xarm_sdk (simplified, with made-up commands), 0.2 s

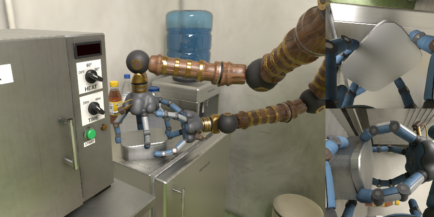R 654 73 944, 74 67 -4, 49 -51 71, 195, tips 0 -98 178, 127 0 168, 0 127 168, -93 2 178. L 686 110 919, 1 -7 -100, 65 76 -5, 169, tips 0 93 179, 70 -2 179, 0 -95 179, -69 -2 179. Camera 62 854 1352, 55 -77 -32, -81 -58 0
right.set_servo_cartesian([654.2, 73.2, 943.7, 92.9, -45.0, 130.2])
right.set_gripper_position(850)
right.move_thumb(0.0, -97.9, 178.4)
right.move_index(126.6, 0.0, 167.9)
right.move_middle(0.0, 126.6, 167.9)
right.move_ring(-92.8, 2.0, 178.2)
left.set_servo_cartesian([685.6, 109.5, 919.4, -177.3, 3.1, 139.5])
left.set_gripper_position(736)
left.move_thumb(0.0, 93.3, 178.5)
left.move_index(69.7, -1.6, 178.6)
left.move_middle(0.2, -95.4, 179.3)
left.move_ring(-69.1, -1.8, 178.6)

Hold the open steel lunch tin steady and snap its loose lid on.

right.set_servo_cartesian([654.0, 73.6, 944.4, 92.7, -45.0, 130.3])
right.set_gripper_position(826)
right.move_thumb(0.0, -92.9, 179.3)
right.move_index(127.0, 0.0, 167.6)
right.move_middle(0.0, 127.0, 167.6)
right.move_ring(-86.2, -1.3, 179.2)
left.set_servo_cartesian([686.1, 108.1, 915.9, -178.8, 1.5, 139.4])
left.set_gripper_position(672)
left.move_thumb(0.0, 61.3, 178.4)
left.move_index(31.5, -1.4, 169.6)
left.move_middle(0.0, -53.4, 179.3)
left.move_ring(-31.2, -1.0, 169.6)
